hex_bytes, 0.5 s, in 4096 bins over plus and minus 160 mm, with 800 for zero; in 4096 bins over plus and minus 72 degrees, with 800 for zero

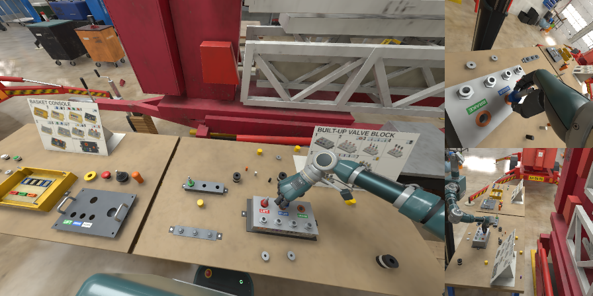R 248 589 224, -3 100 -1, -91 -3 -41, 21, tips 14 28 124, 24 65 125, 7 64 125, -10 43 56, -22 42 51. Base. Camera 698, 0 76 65, 100 0 0

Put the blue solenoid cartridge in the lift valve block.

8017FD8A2800800800EEB815809801800800800800800800800800800800800800800800800
